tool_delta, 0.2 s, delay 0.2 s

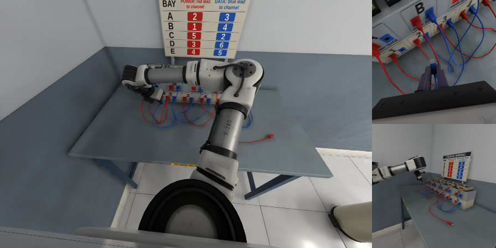R -130 422 513, 28 85 45, 90 -7 -44, 14. Base. Head 5 50. Camera 544, 0 76 64, 100 0 0

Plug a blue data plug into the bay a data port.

R541431516522503475486 B500500500
